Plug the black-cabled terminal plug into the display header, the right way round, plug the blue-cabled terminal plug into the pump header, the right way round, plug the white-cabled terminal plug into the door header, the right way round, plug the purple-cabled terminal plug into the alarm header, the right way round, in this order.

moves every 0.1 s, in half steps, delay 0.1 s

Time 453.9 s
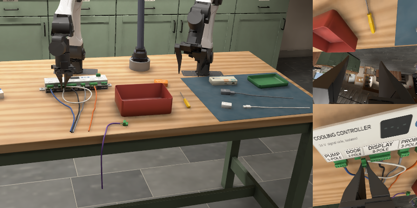C526 R412681653507598481596499529009 L538654646483574435598504478075

R486500492
R490500494
hold
hold
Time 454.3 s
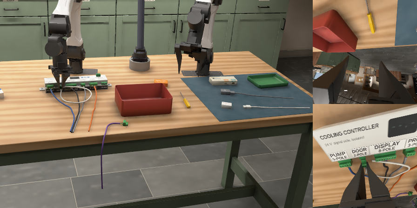C526 R410681652506598481596499529009 L538654646483574435598504478075

hold
R500500498502500498500
R498500502504500498500
R498500512504500500500
R498500524506500500500
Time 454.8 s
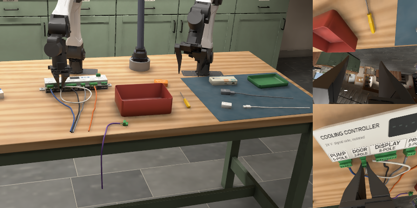C526 R410681653507598482596498528009 L538654646483574435598504478075

R496502534510500502500
R497504542516502502500
R497504542
R497504544
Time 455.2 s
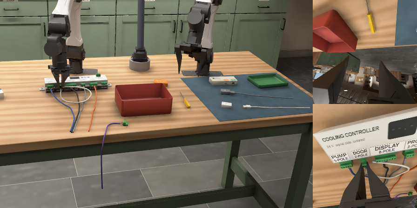C526 R410681654506598483596499528009 L538654646483574435598504478075

hold
R497504544518500502500
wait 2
R496506534516502500500
R498510528514500500500
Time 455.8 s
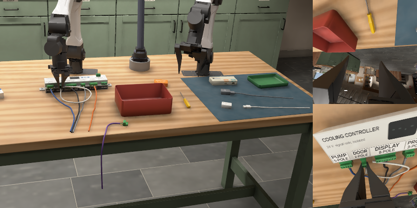C526 R410681653507598481596499528009 L538654646483574435598504478075

R498510534516500502500
R497508546520502504500
R491508568528502504500
R489506592538502503500
R488506620548502505500
R486504646560504507500
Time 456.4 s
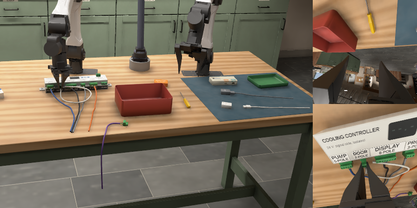C526 R410681654507598483596499528009 L538654646483574435598504478075

R484500672572504509500
R483496694580504509500
R483494696582502509500
hold
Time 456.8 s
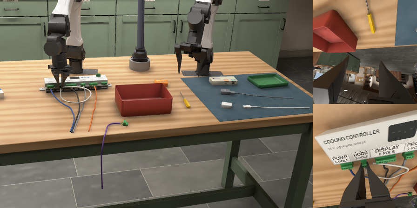C526 R409681656506598484596499528009 L538654646483574435598504478075

hold
hold
R485494688582504509500
R485494690582506509500
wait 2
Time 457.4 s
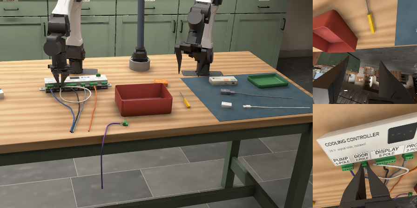C526 R410681655507598482596498529009 L538655646483574435598504478075

R485494690582502509500
hold
R485494690582502509500
R487496682578502509500
R488500642562502507500
R493504596542500503500
R497502548520500502500
R502498504500500500500
R506492470486498498500
R507486448476498496500
R507484442474498496500
R505486448476498496500
R502492474488500498500
R500498500500500500500
R502498506502500500500
hold
hold
R500500500500500500500
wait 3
R500498504502500502510
R500498506502498502511
hold
R500498502500500502500
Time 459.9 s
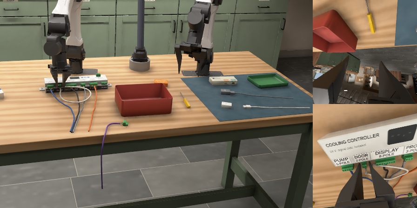C526 R410681655507598482596499529020 L538655646483574435598504478075

hold
hold
R502488498498500500500
R504476492496502500500
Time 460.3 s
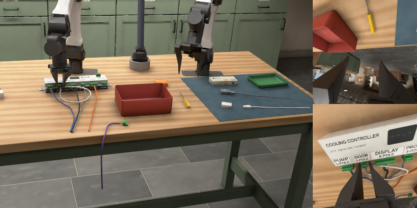C526 R410681655506598482596499529020 L538655646483574435598504478075

R510464482498506498500
R520458472500512492500
R537458455504526486500
R553466441508542480500
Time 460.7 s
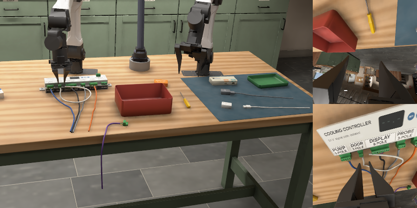C526 R414673650509598481598495520020 L538655646483574435598504478075

R569474427512554474500
R579480421514560470503
R585486417518560470500
R587490419522560472504
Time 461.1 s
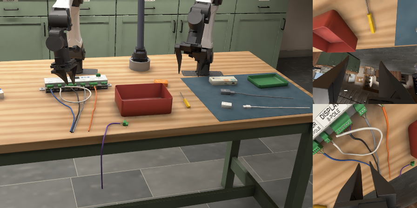C526 R428669634521596483595476480023 L538655646483574435598504478075

R587492421524560472500
R589494423526560472504
R589500423530560474500
R591504425534560474504
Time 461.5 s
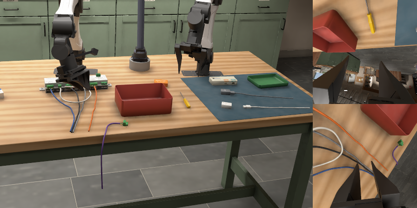C526 R446667618533593487572466439031 L538655646483574435598504478075

R593510429538562475500
R593516433542562475500
R593522435544562477500
R589528439546560479500
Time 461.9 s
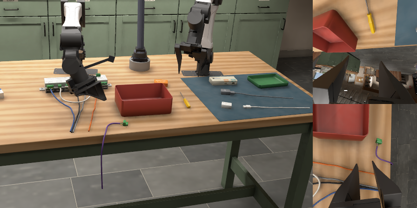C526 R464670603545589494533478408035 L538655646483574435598504478075

R577532451544552481500
R562534465536540486503
R540530481524526492500
R520524494514512496500
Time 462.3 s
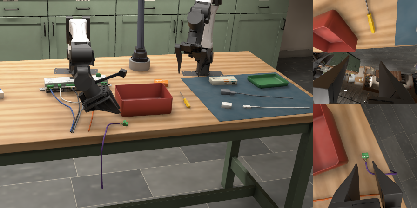C526 R476675595553585500503498400038 L538655646483574435598504478075

R508516498
hold
hold
hold
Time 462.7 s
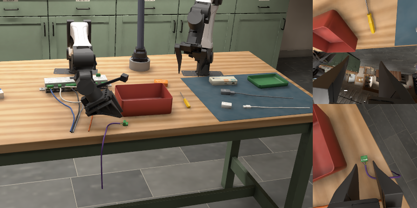C526 R477677594554584501502500400038 L538655646483574435598504478075

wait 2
R506510504500502500500
R510514504
R512524506500502500500
R512528502498502500500
R512534504
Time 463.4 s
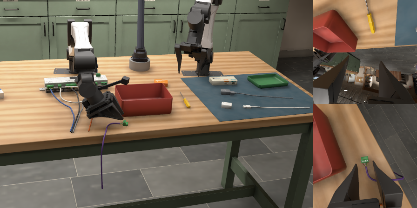C526 R479681595554584500500500400038 L538655646483574435598504478075

R510534502500502502500
R506526500
R504520498498500500500
R504526498
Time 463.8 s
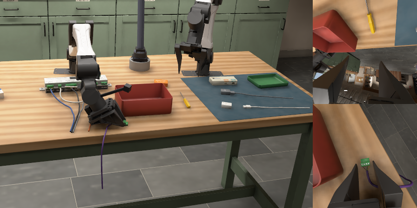C526 R480686596553585501500501400038 L538655646483574435598504478075

R502532498
hold
R504532500
R504534500500500506486
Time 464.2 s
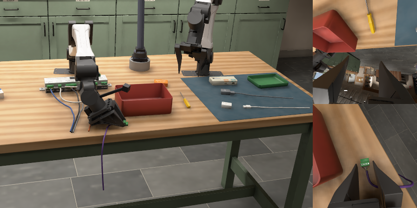C526 R480686596555583500500501400038 L538655646483574435598504478075

R502534500500500506500
hold
hold
R502536506504500506483
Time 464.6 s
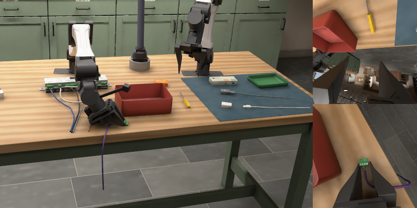C526 R480686595556583499500499400024 L538655646483574435598504478075

hold
R500534506502500508490
R500534506502500508490
R500536506504500506490
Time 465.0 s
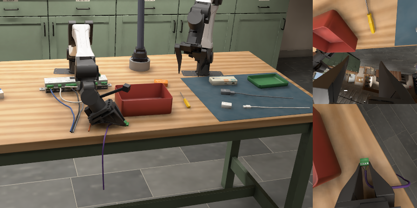C526 R480686595556583499500498400020 L538655646483574435598504478075

hold
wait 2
R502504504500500504500 L484496484500500510500
R502474500498500502500 L466492466502502522494
R500450502494496496500 L439488441503504540500
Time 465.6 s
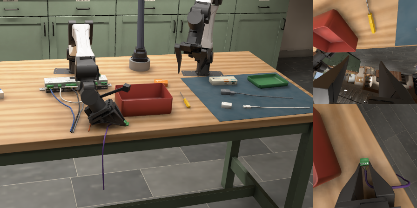C526 R480686595556583498500498400020 L536654645480573435597508478075

R500428502488490490500 L419484423503506554477
R504410512476478478500 L405480415507508564500
R502400518464468467500 L403476413511512570480
R496400528455462459500 L411478417515516572500
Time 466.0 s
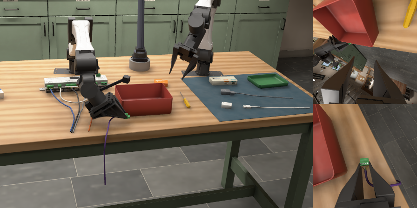C526 R481674597564577498510489401020 L519651630450562440586544475040

R494412532453460457500 L423482427517520568492
R494434530464468465500 L433488439517522558500
R496454522474478476500 L441496451515520548500
R498472512484490486500 L446506465510516532500
